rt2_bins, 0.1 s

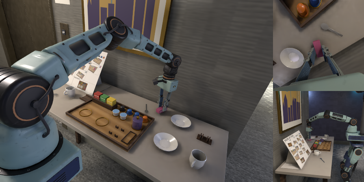R 673 -111 45, 0 0 -100, 34 94 0, 27. Base. Camera -70 -339 521, 77 43 -46, 53 -84 10

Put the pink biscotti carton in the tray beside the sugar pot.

0 127 128 140 128 129 130 214 128 128 128
